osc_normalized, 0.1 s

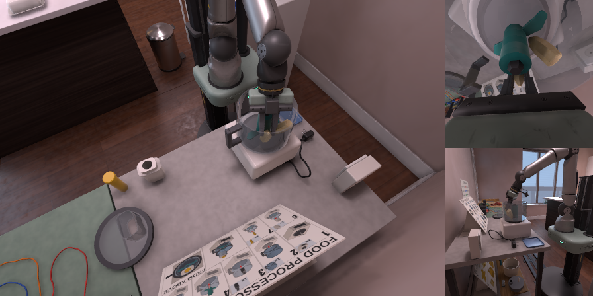R 477 -93 208, 38 -21 -90, 49 87 0, 21. Base. Camera 735 -347 747, -45 19 -87, 48 88 -6

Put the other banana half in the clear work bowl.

[0.000, 0.001, -0.017, 0.000, 0.000, 0.000, 0.64, 0.000, 0.000, 0.000]
